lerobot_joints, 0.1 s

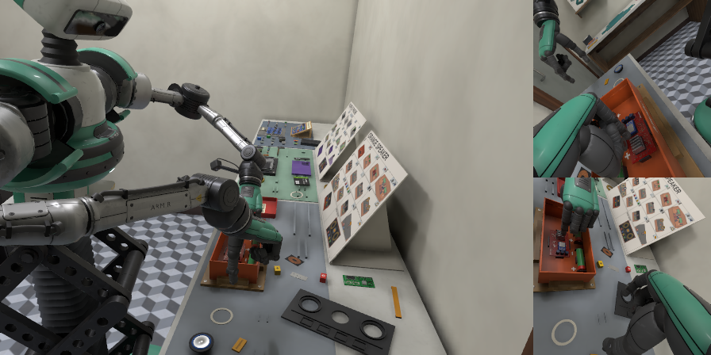R joints 92 84 -101 130 74 -43 11, 405 -213 929, 0 0 -100, 77 64 0, 47, tips 15 5 124, 15 90 125, 6 43 74, -10 40 66, -21 39 60. L joints 80 45 -99 101 121 -44 -68, 395 21 855, -4 -18 -98, 20 96 -18, 0, tips 21 -44 80, 17 -48 125, 6 -44 74, -10 -40 66, -22 -38 60. Torso joints 277. Base. Camera 346 -785 1347, 13 92 -37, 99 -12 5
{"right_j1.pos": 92.4, "right_j2.pos": 83.9, "right_j3.pos": -101.2, "right_j4.pos": 130.3, "right_j5.pos": 74.2, "right_j6.pos": -43.0, "right_j7.pos": 10.5, "right_grip.pos": 49, "right_thumb_x.pos": 15.1, "right_thumb_y.pos": 4.6, "right_thumb_z.pos": 124.5, "right_index_x.pos": 15.0, "right_index_y.pos": 89.6, "right_index_z.pos": 125.0, "right_middle_x.pos": 6.2, "right_middle_y.pos": 43.4, "right_middle_z.pos": 74.2, "right_ring_x.pos": -9.7, "right_ring_y.pos": 40.4, "right_ring_z.pos": 66.4, "right_little_x.pos": -21.1, "right_little_y.pos": 38.7, "right_little_z.pos": 60.0, "left_j1.pos": 79.9, "left_j2.pos": 44.7, "left_j3.pos": -99.3, "left_j4.pos": 100.9, "left_j5.pos": 120.6, "left_j6.pos": -43.8, "left_j7.pos": -68.0, "left_grip.pos": 0, "left_thumb_x.pos": 20.7, "left_thumb_y.pos": -44.2, "left_thumb_z.pos": 80.1, "left_index_x.pos": 17.4, "left_index_y.pos": -48.4, "left_index_z.pos": 124.7, "left_middle_x.pos": 5.8, "left_middle_y.pos": -43.8, "left_middle_z.pos": 74.3, "left_ring_x.pos": -9.9, "left_ring_y.pos": -39.8, "left_ring_z.pos": 66.3, "left_little_x.pos": -22.5, "left_little_y.pos": -38.4, "left_little_z.pos": 59.9, "t1.pos": 276.9, "forward.pos": 0.0, "left.pos": 0.0, "turn_left.pos": 0.0}

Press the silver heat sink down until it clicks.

{"right_j1.pos": 92.4, "right_j2.pos": 84.0, "right_j3.pos": -101.2, "right_j4.pos": 130.4, "right_j5.pos": 74.3, "right_j6.pos": -43.0, "right_j7.pos": 10.4, "right_grip.pos": 49, "right_thumb_x.pos": 14.7, "right_thumb_y.pos": 5.0, "right_thumb_z.pos": 124.5, "right_index_x.pos": 15.0, "right_index_y.pos": 89.8, "right_index_z.pos": 125.0, "right_middle_x.pos": 6.2, "right_middle_y.pos": 43.3, "right_middle_z.pos": 73.6, "right_ring_x.pos": -9.7, "right_ring_y.pos": 40.5, "right_ring_z.pos": 66.4, "right_little_x.pos": -20.9, "right_little_y.pos": 38.6, "right_little_z.pos": 60.0, "left_j1.pos": 79.3, "left_j2.pos": 46.0, "left_j3.pos": -98.8, "left_j4.pos": 100.5, "left_j5.pos": 121.3, "left_j6.pos": -44.9, "left_j7.pos": -69.7, "left_grip.pos": 0, "left_thumb_x.pos": 20.7, "left_thumb_y.pos": -44.4, "left_thumb_z.pos": 80.0, "left_index_x.pos": 17.4, "left_index_y.pos": -48.7, "left_index_z.pos": 125.1, "left_middle_x.pos": 5.8, "left_middle_y.pos": -43.8, "left_middle_z.pos": 74.2, "left_ring_x.pos": -10.0, "left_ring_y.pos": -39.8, "left_ring_z.pos": 66.6, "left_little_x.pos": -22.5, "left_little_y.pos": -38.5, "left_little_z.pos": 60.0, "t1.pos": 276.8, "forward.pos": -0.1, "left.pos": 0.0, "turn_left.pos": 0.0}
